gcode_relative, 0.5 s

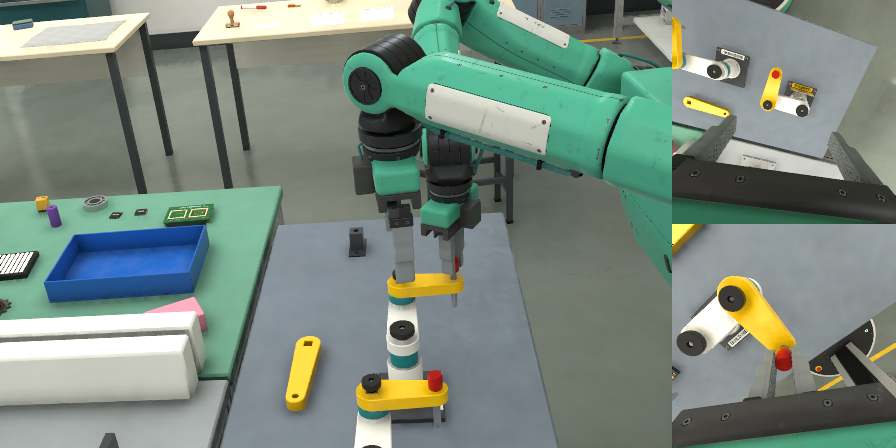R 462 8 187, 0 0 -100, -59 -81 0, 18. L 567 300 399, 0 0 -100, 0 100 0, 110. Base. Camera 630 1148 888, 1 -88 -47, -99 4 -10

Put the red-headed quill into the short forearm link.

T1 G91 G1 X-0.1 Y0.0 Z-12.4 A0.0 B0.0 C0.0 S0.0
